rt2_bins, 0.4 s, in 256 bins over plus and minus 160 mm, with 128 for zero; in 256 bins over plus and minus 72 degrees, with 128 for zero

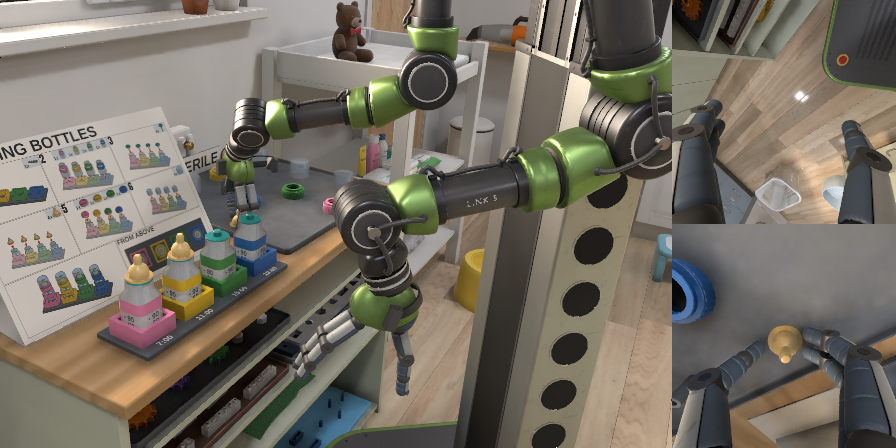R 390 -376 24, 0 0 -100, -36 93 0, 41, tips 0 -29 145, 12 29 147, -12 28 147. L 258 219 48, 30 0 -95, -95 0 -30, 126, tips 0 75 145, 12 -74 147, -12 -74 147. Base. Camera 429 911 592, -18 -89 -41, -98 17 5

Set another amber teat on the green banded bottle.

0 128 128 128 128 128 128 194 128 132 128 128 124 128 128 123 128 128 128 128 128 128 128 0 128 128 128 128 128 128 128 128 128 128 128 128
